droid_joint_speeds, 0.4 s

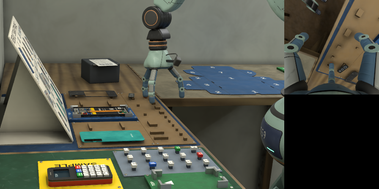R joints 30 29 111 12 41 -41, 364 -198 28, -8 12 -99, 100 4 -8, 129, tips 0 -73 147, 63 36 147, -63 36 147. Torso joints 274. Base. Camera 622 1274 435, -13 -96 -26, -99 12 6

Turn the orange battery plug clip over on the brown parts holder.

[0.00, -0.04, 0.00, -0.01, 0.04, 0.01, 0.09, 0.000, 0.000, 0.000, 0.000, 0.000, 0.000, -0.003, 0.004, -0.001, 0.000, 0.000, 0.000, 0.000]
